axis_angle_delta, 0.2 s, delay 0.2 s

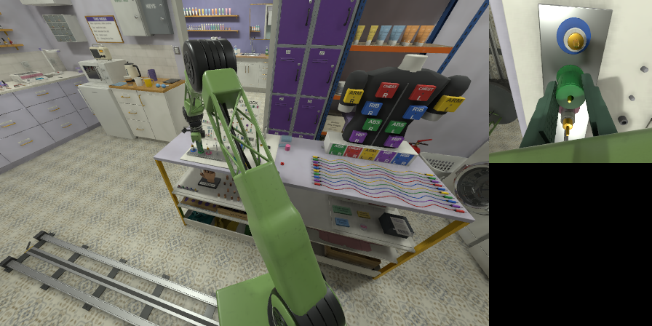R 920 212 893, 0 0 -100, 97 -22 0, 30. Base. Head -16 40. Camera 22 172 1495, 74 -21 -64, -27 -96 0

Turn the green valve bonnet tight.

position: 0.0 0.0 0.0; rotation: 0.00 0.00 -1.00 37.0; gripper: 2.4
base: 0.0 0.0 0.0
head: -0.1 0.0
